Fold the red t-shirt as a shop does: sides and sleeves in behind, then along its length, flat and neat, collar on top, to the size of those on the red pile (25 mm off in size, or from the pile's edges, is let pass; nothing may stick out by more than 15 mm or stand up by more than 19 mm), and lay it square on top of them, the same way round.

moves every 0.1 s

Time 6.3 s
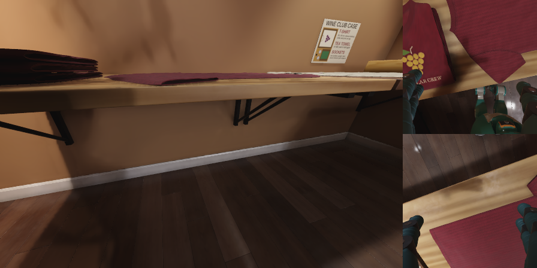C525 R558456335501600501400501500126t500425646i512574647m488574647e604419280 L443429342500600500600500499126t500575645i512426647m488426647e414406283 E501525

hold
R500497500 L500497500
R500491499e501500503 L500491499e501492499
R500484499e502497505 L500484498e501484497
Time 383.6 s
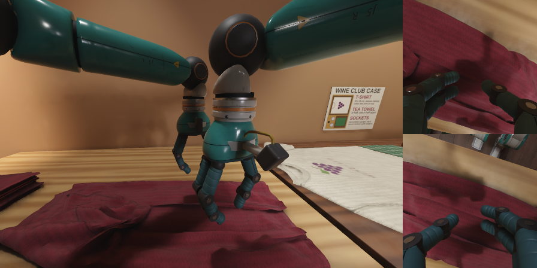C514 R510544295500600500410500456030t500476645i512523646m488523647e581469283 L494544333500600500593500538030t500525645i512477647m488477647e436478283 E500514

R500500500 B514508433
B515509430
B516509429
B516508431
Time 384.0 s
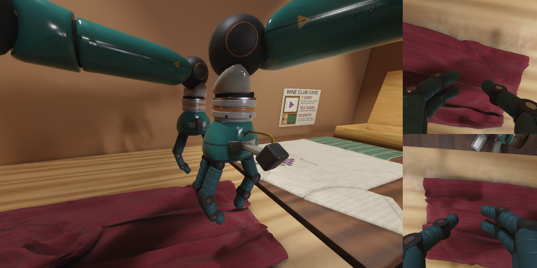C514 R510544295500600500410500456030t500476645i512523646m488523647e581469283 L494544333500600500593500538030t500525645i512477647m488477647e436478282 E500514

B514507436
B512507444
B510506456
B507504469
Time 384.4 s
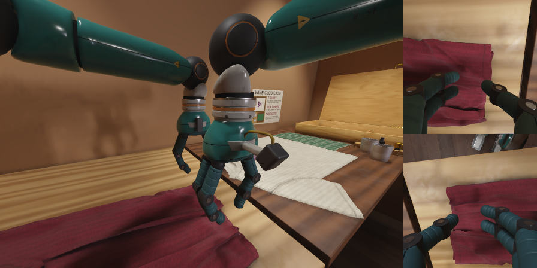C514 R510544295500600500410500456030t500476645i512523646m488523647e582469282 L494544333500600500593500538030t500525645i512477647m488477647e437478283 E500514

B503502483
hold
hold
hold
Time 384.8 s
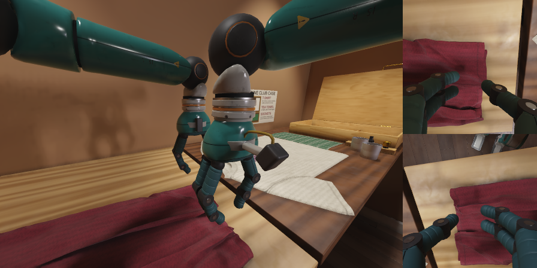C514 R510544295500600500410500456030t500476645i512523646m488523647e582469282 L494544333500600500593500538030t500525645i512477647m488477647e438478285 E500514

hold
hold
hold
hold
B499500504
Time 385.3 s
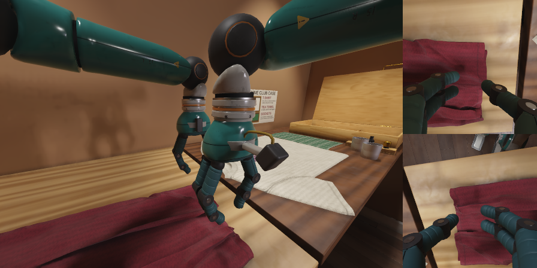C514 R510544295500600500410500456030t500476645i512523646m488523647e582469281 L494544333500600500593500538030t500525645i512477647m488477647e438478285 E500514

B498500514
B496501528
B494501542
B492501554
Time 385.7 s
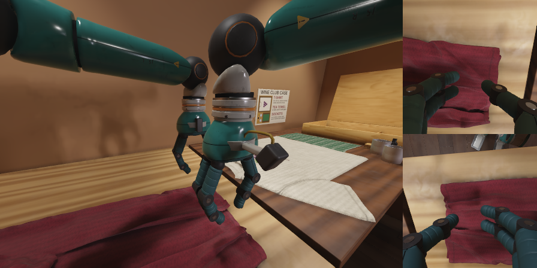C514 R510544295500600500410500456030t500476645i512523646m488523647e582469281 L494544333500600500593500538030t500525645i512477647m488477647e438478284 E500514

B491501563
B490501569
B489501572
B489501571
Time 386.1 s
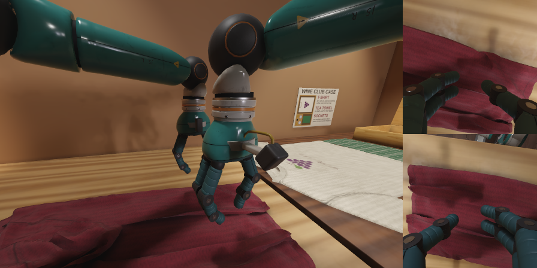C514 R510544295500600500410500456030t500476645i512523646m488523647e582469281 L494544333500600500593500538030t500525645i512477647m488477647e438478285 E500514

B490500566
B492500558
B493501548
B495501535
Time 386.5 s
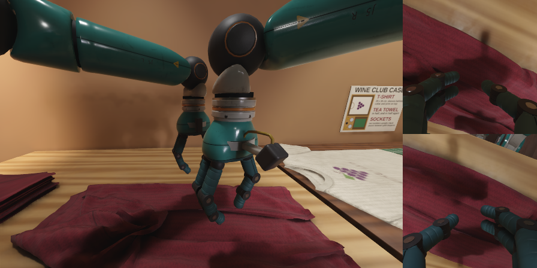C514 R510544295500600500410500456030t500476645i512523646m488523647e582469281 L494544333500600500593500538030t500525645i512477647m488477647e438478285 E500514

B497500521
hold
hold
hold
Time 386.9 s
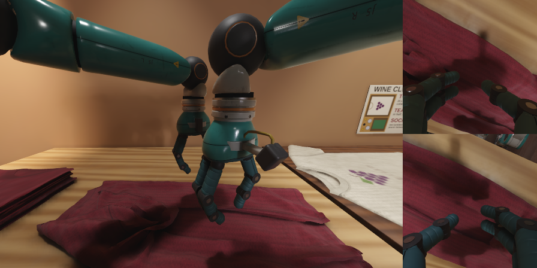C514 R510544295500600500410500456030t500476645i512523646m488523647e582469281 L494544333500600500593500538030t500525645i512477647m488477647e438478285 E500514

hold
hold
hold
hold
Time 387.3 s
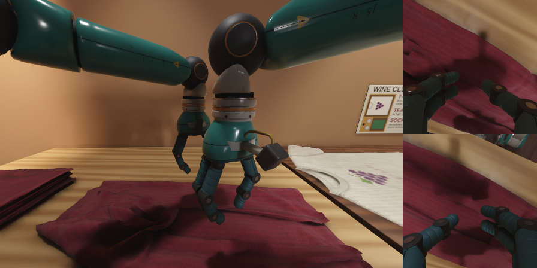C514 R510544295500600500410500456030t500476645i512523646m488523647e582469281 L494544333500600500593500538030t500525645i512477647m488477647e438478285 E500514

R502500499 L495500499500497500500
R503500499 L489500498500493500500
R504500498 L484500497500490500500
R505500497 L482500496500489500500
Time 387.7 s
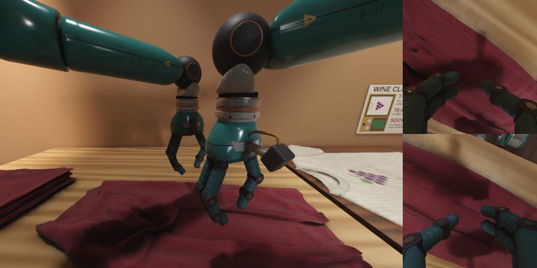C514 R512544294500600500410500456030t500476645i512523646m488523647e584469281 L489544332500600500588500548030t500525645i512477647m488477647e433478284 E500514

R506500497 L479500495500487500500
R507500497 L477500495500485500500
R507500497 L477500495500485500500
R507500497 L477500495499485500500
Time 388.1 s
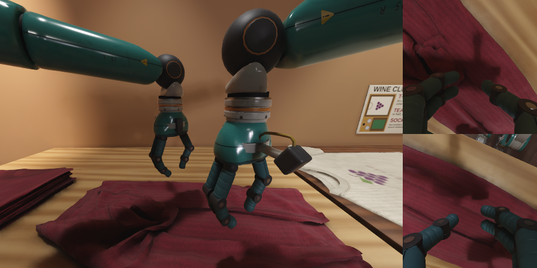C514 R515544293500600500410500456030t500476645i512523646m488523647e587469280 L479544330500600500575500566030t500525645i512477647m488477647e423478283 E500514

R507500497 L476500495499485500500
R507500497 L476500495500485500500
R507500496 L477500495500485500500
R507500496 L477500495500485500500
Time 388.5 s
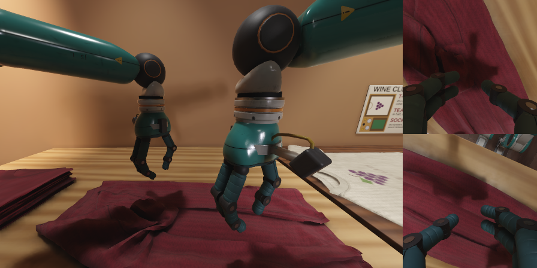C514 R518544291500600500410500456030t500476645i512523646m488523647e590468279 L469544327500600500558500581030t500525645i512477647m488477647e413477280 E500514

R507500497 L476500495500485500500
R507500497 L476500495500485500500
R507500497 L476500495499485500500
R507500497 L476500495499485500500
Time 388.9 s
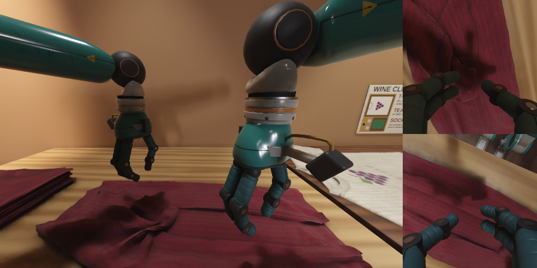C514 R521544290500600500410500456030t500476645i512523646m488523647e593468277 L458544325500600500538500592030t500525645i512477647m488477647e404476276 E500514

R507500497 L476500494500485500500
R507500497 L477500494500485500500
R507500497 L477500495500485500500
R507500497 L477500495500485500500
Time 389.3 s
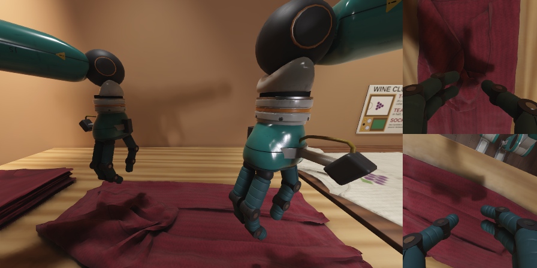C514 R524544288500600500410500456030t500476645i512523646m488523647e596468276 L448544322500600500516500599030t500525645i512477647m488477647e396476271 E500514

R506500497 L478500495500486500500
R505500497 L481500496499488500500
R505500498 L484500497499490500500
R504500499 L488500498500492501500
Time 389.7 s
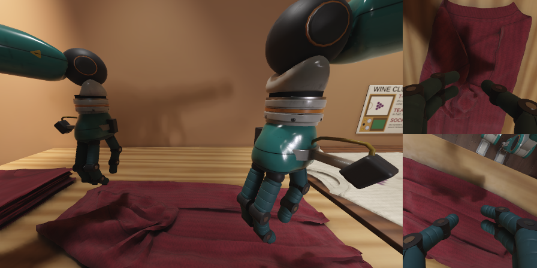C514 R526544287500600500410500456030t500476645i512523646m488523647e598468275 L440544321500600500498500600030t500525645i512477647m488477647e390475267 E500514

R502500499 L493500499
L498500499500499500500
hold
L500500500
L500501500
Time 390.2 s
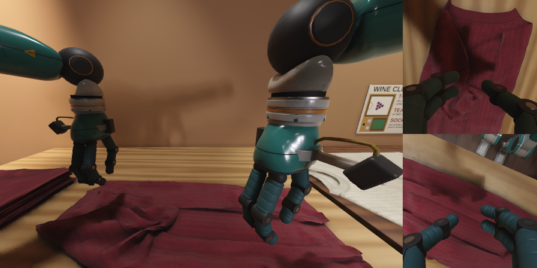C514 R527544287500600500410500456030t500476645i512523646m488523647e599468274 L439544320500600500496500600030t500525645i512477647m488477647e389475266 E500514

L500506499500499500500
L501512498500498500500
L502517496500498500500
L502520496500498500500
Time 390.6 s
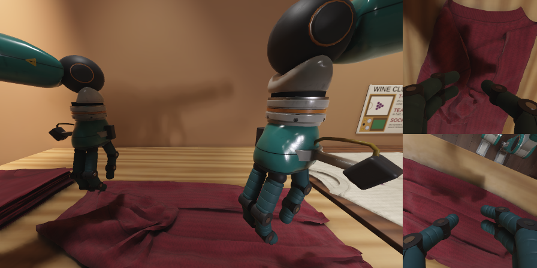C514 R527544287500600500410500456030t500476645i512523646m488523647e599468274 L439548319500600500494500600030t500525645i512477647m488477647e389477266 E500514

L502524496500498500500
L502526497500497500500
L501526498
L501523499
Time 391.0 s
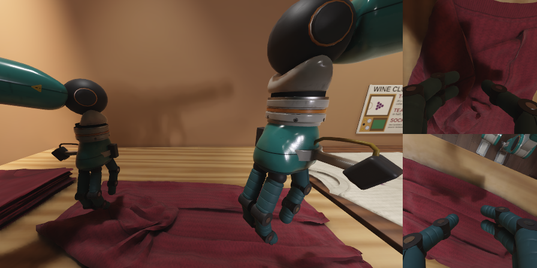C514 R527544287500600500410500456030t500476645i512523646m488523647e599468274 L440559318500600500490500600030t500525645i512477647m488477647e390482266 E500514

L501519499
L500514500
L500508500
hold
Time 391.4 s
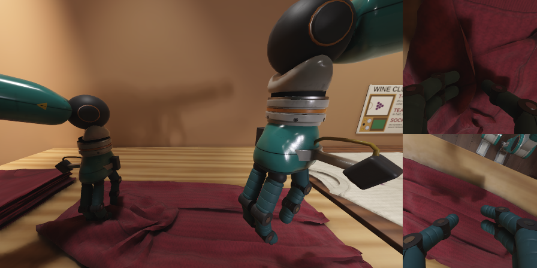C514 R527544287500600500410500456030t500476645i512523646m488523647e599468274 L440566318500600500490500600030t500525645i512477647m488477647e391486267 E500514

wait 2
Li500501500m500501500
Lt500495500i500505500m500505500
L500500501
L500500502i500505500m500505500
Lt500495500i500505500m500505500
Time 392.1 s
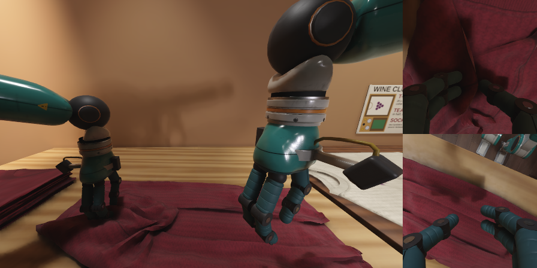C514 R527544287500600500410500456030t500476645i512523646m488523647e599468274 L440566318500600500491500600022t500520645i512482647m488481647e391486267 E500514

L500499502t500495500i500505500m500505500
Li500505500m500505500
L500500501t500495500i500505500m500505500
L500501501t500495500i500505500m500505500
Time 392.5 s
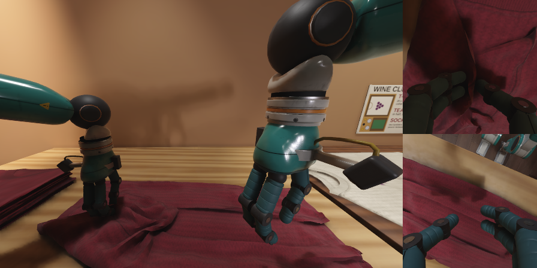C514 R527544287500600500410500456030t500476645i512523646m488523647e599468274 L440565319500600500490500600011t500515645i512487647m488486647e391486267 E500514

Lt500495500i500505500m500506500e501497501
L500500501t500495500i500506500m500506500
L500499502t500495500i500506500m500506500
Lt500495500i500506500m500506500
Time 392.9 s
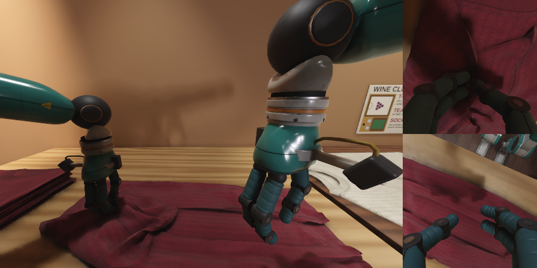C514 R527544287500600500410500456030t500476645i512523646m488523647e598468274 L440565319500600500490500600000t500510646i512493647m488492647e392485267 E500514

L500500501t500495500i500506499m500506499
Lt500494500i500506499m500507499
Lt500496499
Lt500488494i500511495m500510495
Lt500477487i500519490m500519490
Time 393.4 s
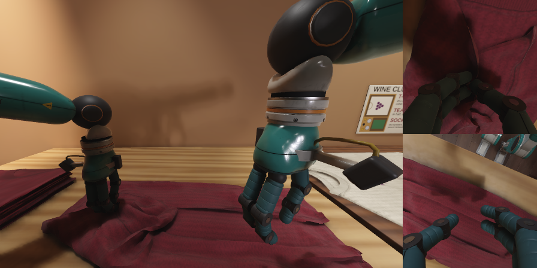C514 R527544287500600500410500456030t500476645i512523646m488523647e599468274 L440565320500600500490500600000t500507646i512495648m488496647e392485268 E500514

Lt500470481i500525486m500525486
hold
L499498499
L497492498m500523487
L497487497
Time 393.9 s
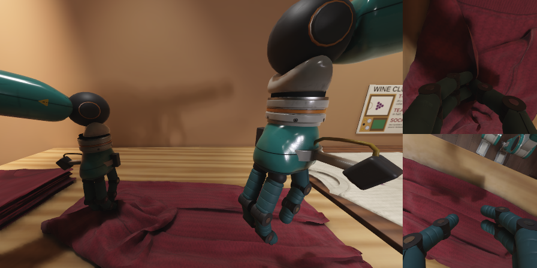C514 R527544287500600500410500456030t500476645i512523646m488523647e599468274 L439563319500600500490500600000t500507646i512496648m488497647e391484267 E500514

L497486497
L497489498
hold
L500499499
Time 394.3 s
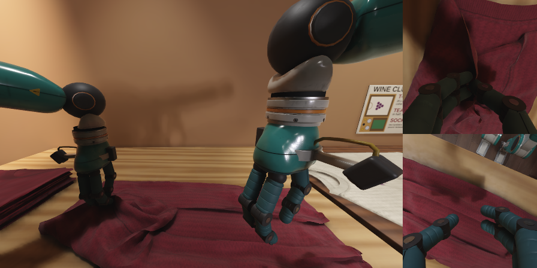C514 R527544287500600500410500456030t500476645i512523646m488523647e599468274 L439560318500600500490500600000t500507646i512496648m488497647e389482266 E500514

hold
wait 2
L497498498500498500500
L494496496500496500500
L492494494500495500500
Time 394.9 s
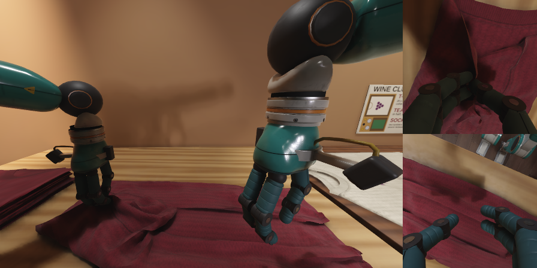C514 R527544287500600500410500456030t500476645i512523646m488523647e598468274 L437559317500600500487500599000t500507646i512496648m488497647e388481265 E500514

L492494492500494500500
L490494490500493500500
L489494489500493500500
L488495488499493500500
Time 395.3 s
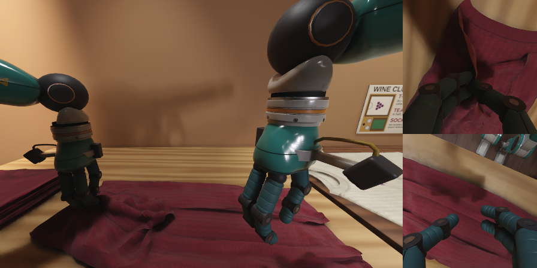C514 R527544287500600500410500456030t500476645i512523646m488523647e598468274 L433556313500600500478500597000t500507646i512496648m488497647e383479261 E500514

L488496487499492500500
L489497487500492500500
L489498487500492500500
L489499486500492500500
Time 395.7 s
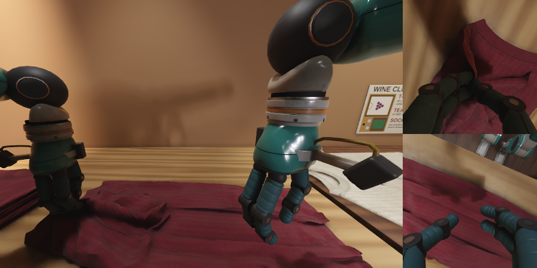C514 R527544287500600500410500456030t500476645i512523646m488523647e599468274 L428555307500600500466500594000t500507646i512496648m488497647e378476256 E500514

L490500486500493500500
L490501486500493500500
L490502485499493500500
L491502485499494500500
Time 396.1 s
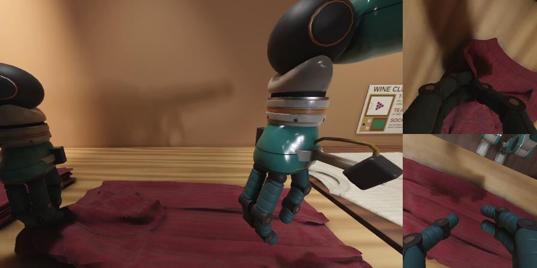C514 R527544287500600500410500456030t500476645i512523646m488523647e599468274 L424555301500600500456500590000t500507646i512496648m488497647e374475250 E500514

L491502486500494500500
L491502487500494500500
L493502488500495500500
L495502490500496500500
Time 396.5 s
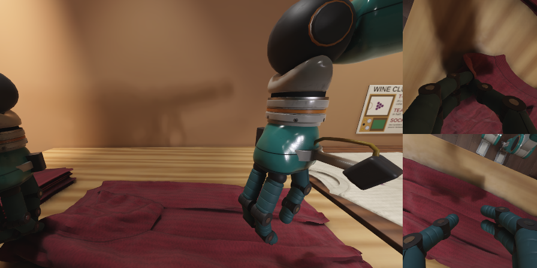C514 R527544287500600500410500456030t500476645i512523646m488523647e599468274 L420556295500600500449500586000t500507646i512496648m488497647e371473245 E500514

L495502492
L497502496500499500500
L499501499
hold
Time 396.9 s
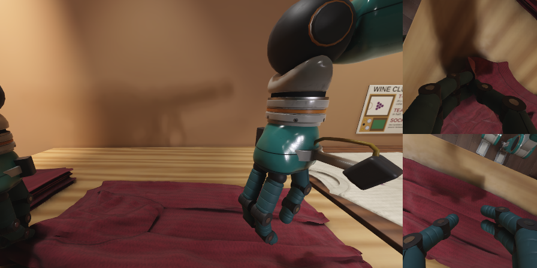C514 R527544287500600500410500456030t500476645i512523646m488523647e599468274 L419557293500600500446500584000t500507646i512496648m488497647e370473243 E500514

hold
L500502499
L500504498
L500506498
L500507498500501500500
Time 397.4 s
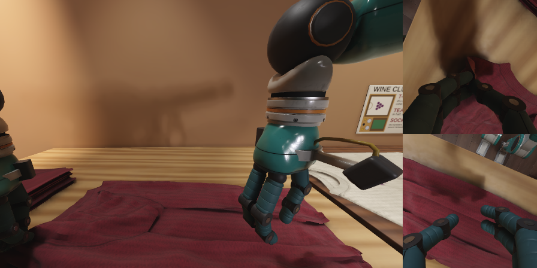C514 R527544287500600500410500456030t500476645i512523646m488523647e599468274 L419558292500600500447500585000t500507646i512496648m488497647e370474243 E500514

L500508499
L500509499500501500500
L500510500500501500500
L501510502500501500500e502502504
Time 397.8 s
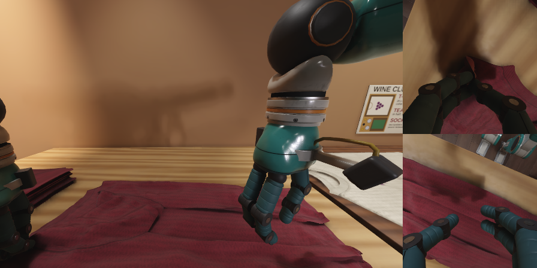C514 R527544287500600500410500456030t500476645i512523646m488523647e599468274 L419562292500600500448500585000t500507646i512496648m488497647e370476243 E500514

L501508503500501500500
L501506504
L501506503
L501505502500501500500
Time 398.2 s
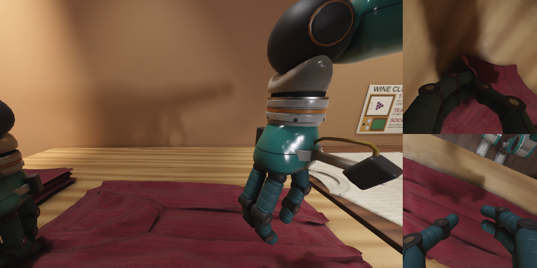C514 R527544287500600500410500456030t500476645i512523646m488523647e598468274 L419565293500600500449500586000t500507646i512496648m488497647e371477245 E500514

hold
hold
hold
L499500501t500475485i500520489m500519489
L499500502t500491493i500505495m500504495
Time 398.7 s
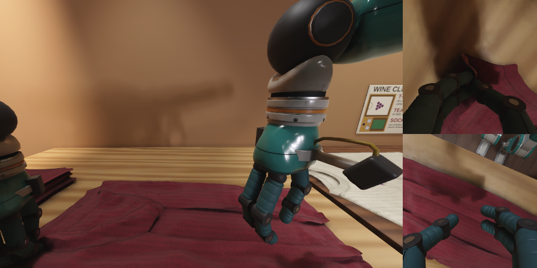C514 R527544287500600500410500456030t500476645i512523646m488523647e598468274 L419566294500600500449500586000t500507646i512496648m488497647e371477246 E500514

L499500503t500510499i500488499m500486499
L498500503t500518500i500482499m500481500
L498500503t500520501i500480500m500479501
L499500503t500513501i500487501m500487501
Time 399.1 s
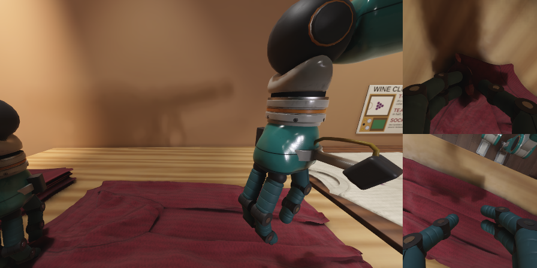C514 R527544287500600500410500456030t500476645i512523646m488523647e599468274 L419566295500600500449500586027t500523645i512479646m488479647e371477246 E500514

L499500502t500504500i500495500m500495500
L498500502
L498500503
L499500503t500499500
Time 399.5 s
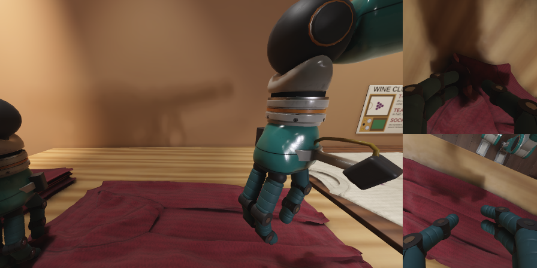C514 R527544287500600500410500456030t500476645i512523646m488523647e599468274 L418566296500600500449500586031t500525645i512477646m488477647e371478246 E500514

L499500502
L499500502
hold
hold
L500500500
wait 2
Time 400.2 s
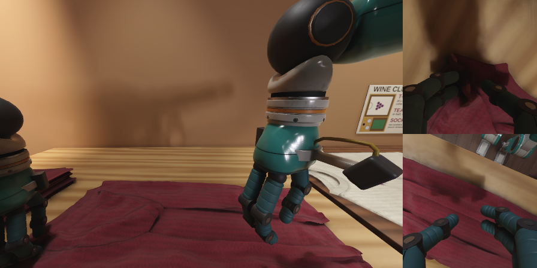C514 R527544287500600500410500456030t500476645i512523646m488523647e599468274 L418566297500600500449500586030t500524645i512477646m488477647e372478246 E500514

L498500502
L497500504
L497500506
L497500506
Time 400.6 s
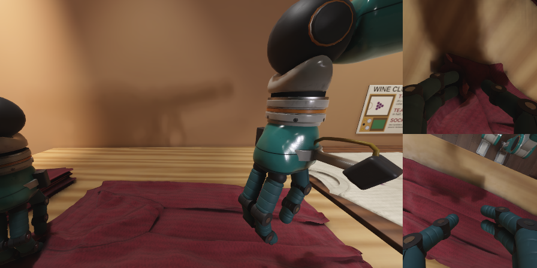C514 R527544287500600500410500456030t500476645i512523646m488523647e599468274 L416566299500600500449500586030t500524645i512477646m488477647e372478247 E500514

L497499505
L498499505
L498500503
hold
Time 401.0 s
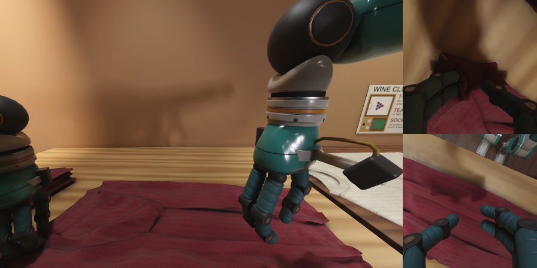C514 R527544287500600500410500456030t500476645i512523646m488523647e598468274 L416565300500600500449500586030t500524645i512477646m488477647e372478247 E500514

hold
L500500500
L500499500
L500492501500501500500
L500484501500502500500
L501479502500505500500
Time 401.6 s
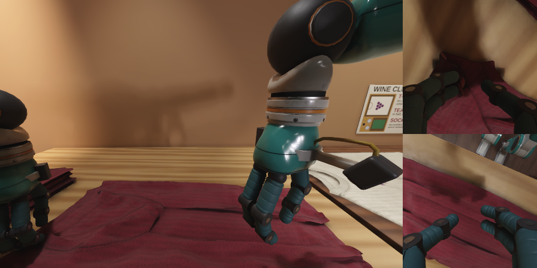C514 R527544287500600500410500456030t500476645i512523646m488523647e599468274 L416562300500600500451500587030t500524645i512477646m488477647e372476247 E500514

L502477503500509500500
L504476503500513500500
L506477503500515500500
L509479503500516500500
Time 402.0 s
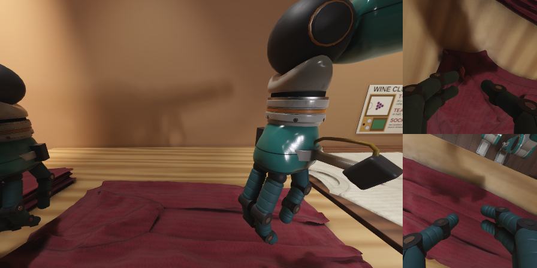C514 R527544287500600500410500456030t500476645i512523646m488523647e599468274 L417552302500600500467500594030t500524645i512477646m488477647e372472246 E500514

L512481503500515500500
L516484503500515500500
L518486503500516500500
L519490503500515500500
